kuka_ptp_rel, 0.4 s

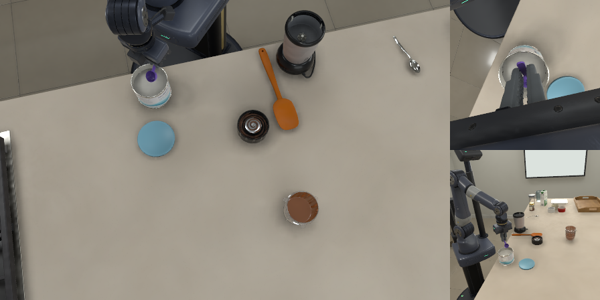R joints -32 14 102 4 70 -150, 329 188 1054, -12 1 -99, 0 100 1, 8. Torso joints 532. Camera 651 597 1943, -23 -14 -96, -53 85 0

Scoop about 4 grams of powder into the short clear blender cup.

PTP_REL {A1 1.72, A2 -0.47, A3 1.37, A4 0.23, A5 0.39, A6 -2.14}
GRIP(0.0)
